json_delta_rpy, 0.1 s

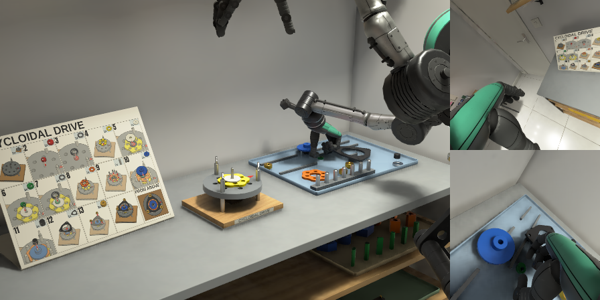R 267 -674 812, 1 -1 -100, -75 -66 0, 16, tips 17 25 106, 17 69 108, 6 43 74, -10 40 66, -21 39 60. L 540 188 1366, 0 1 -100, -100 0 0, 96, tips 15 12 123, 21 -106 124, 4 -106 125, -13 -107 122, -28 -104 102. Base. Camera 624 1385 1572, -2 -94 -34, -100 3 0

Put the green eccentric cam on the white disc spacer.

{"right": {"position": {"x": 0.6, "y": -0.1, "z": -1.9}}}
